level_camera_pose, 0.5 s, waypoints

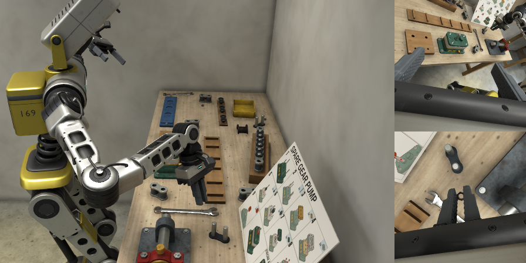R 28 710 912, 24 95 -20, -61 -2 -79, 12. L -327 477 1509, 69 47 -54, -40 -37 -84, 110. Base. Camera 826, 1 47 88, 100 -2 0
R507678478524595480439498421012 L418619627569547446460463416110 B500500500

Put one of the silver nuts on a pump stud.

R496673526528596500496501400000
